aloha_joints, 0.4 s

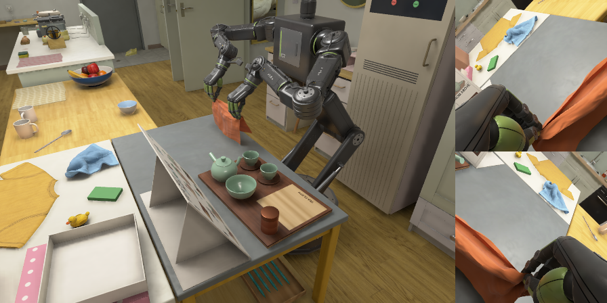R joints 79 56 -93 134 42 -72 73, 404 -147 901, -1 1 -100, 97 22 -1, 0, tips 18 49 119, 23 58 126, 4 43 124, -13 47 122, -28 49 109. L joints 64 36 -78 132 35 -97 79, 394 74 900, -1 1 -100, -99 12 1, 0, tips 16 -45 122, 22 -50 125, 4 -49 127, -12 -47 122, -28 -49 109. Torso joints 403. Base. Camera 894 1147 1444, -33 -79 -52, -91 41 -3
[1.114, 0.622, -1.357, 2.300, 0.614, -1.688, 1.383, 0.00, 0.016, -0.045, 0.122, 0.022, -0.050, 0.125, 0.004, -0.049, 0.127, -0.012, -0.047, 0.122, -0.028, -0.049, 0.109, 1.371, 0.970, -1.616, 2.344, 0.734, -1.263, 1.282, 0.00, 0.018, 0.049, 0.119, 0.023, 0.058, 0.126, 0.004, 0.043, 0.124, -0.013, 0.047, 0.122, -0.028, 0.049, 0.109, 0.403, 0.000, 0.000, 0.000]

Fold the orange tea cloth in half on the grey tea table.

[1.111, 0.624, -1.352, 2.265, 0.627, -1.661, 1.361, 0.00, 0.022, -0.080, 0.098, 0.018, -0.025, 0.112, 0.006, -0.035, 0.117, -0.012, -0.047, 0.122, -0.028, -0.049, 0.109, 1.370, 0.954, -1.613, 2.307, 0.752, -1.256, 1.271, 0.00, 0.020, 0.075, 0.102, 0.019, 0.030, 0.113, 0.005, 0.035, 0.118, -0.013, 0.047, 0.122, -0.028, 0.049, 0.109, 0.403, 0.000, 0.000, 0.000]
